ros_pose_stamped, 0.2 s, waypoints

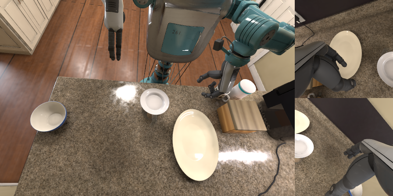R 395 -318 372, 0 0 -100, 100 0 0, 96, tips 15 -12 123, 21 106 124, 4 106 125. L 503 8 299, -26 -34 -91, -85 -37 38, 24, tips 15 -18 124, 16 -71 125, 6 -44 74. Camera 763 -258 708, -44 11 -89, 0 99 13
right_pose: {position: {x: 0.3951, y: -0.3183, z: 0.3718}, orientation: {x: 0.707, y: 0.707, z: 0.000, w: 0.000}}
right_gripper: {position: 0.0960}
right_thumb: {thumb_x: 0.0150, thumb_y: -0.0120, thumb_z: 0.1231}
right_index: {index_x: 0.0212, index_y: 0.1056, index_z: 0.1243}
right_middle: {middle_x: 0.0040, middle_y: 0.1063, middle_z: 0.1253}
left_pose: {position: {x: 0.5025, y: 0.0080, z: 0.2993}, orientation: {x: 0.827, y: -0.518, z: -0.019, w: 0.217}}
left_gripper: {position: 0.0240}
left_thumb: {thumb_x: 0.0154, thumb_y: -0.0181, thumb_z: 0.1242}
left_index: {index_x: 0.0158, index_y: -0.0707, index_z: 0.1249}
left_middle: {middle_x: 0.0061, middle_y: -0.0436, middle_z: 0.0738}

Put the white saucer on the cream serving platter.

right_pose: {position: {x: 0.3952, y: -0.3183, z: 0.3717}, orientation: {x: 0.707, y: 0.707, z: 0.000, w: 0.000}}
left_pose: {position: {x: 0.5060, y: 0.0021, z: 0.2841}, orientation: {x: 0.846, y: -0.461, z: -0.023, w: 0.268}}
left_gripper: {position: 0.0230}
left_thumb: {thumb_x: 0.0152, thumb_y: -0.0184, thumb_z: 0.1244}
left_index: {index_x: 0.0158, index_y: -0.0697, index_z: 0.1249}
left_middle: {middle_x: 0.0061, middle_y: -0.0436, middle_z: 0.0752}
